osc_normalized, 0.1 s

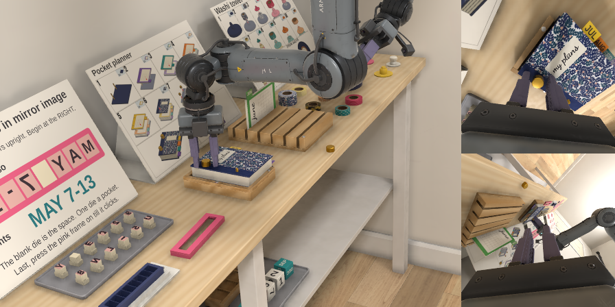R 143 -203 171, 18 90 -41, -77 39 50, 20. L 351 216 65, 0 -1 -100, -90 -45 0, 32. Base. Camera -454 1442 770, 47 -77 -43, -87 -48 -9

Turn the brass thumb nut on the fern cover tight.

[0.000, 0.000, 0.000, 0.000, 0.000, 0.000, 0.57, 0.000, 0.000, 0.000, 0.000, 0.000, 0.325, 0.33, 0.000, 0.000, 0.000]
